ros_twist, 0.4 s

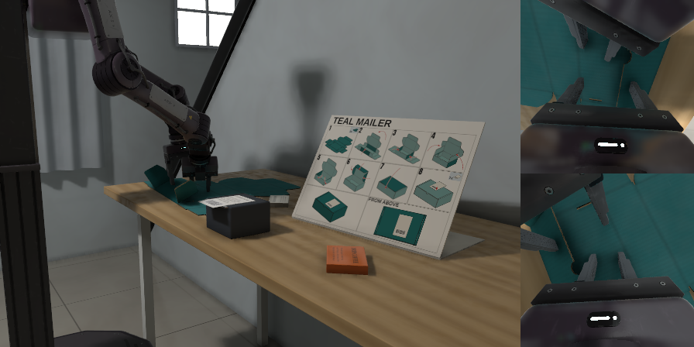R 417 -28 18, 20 53 -82, 94 -35 1, 39. L 390 34 43, 13 -1 -99, -99 0 -13, 86. Base. Camera -145 -1470 329, 47 87 -17, 88 -48 0

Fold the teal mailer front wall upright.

right_twist: {linear: {x: 0.002, y: 0.000, z: -0.001}, angular: {x: 0.00, y: 0.00, z: 0.00}}
right_gripper: {position: 0.040}
left_twist: {linear: {x: -0.006, y: 0.002, z: 0.015}, angular: {x: 0.00, y: 0.07, z: 0.00}}
left_gripper: {position: 0.085}
cmd_vel: {linear: {x: 0.000, y: 0.000}, angular: {z: 0.000}}
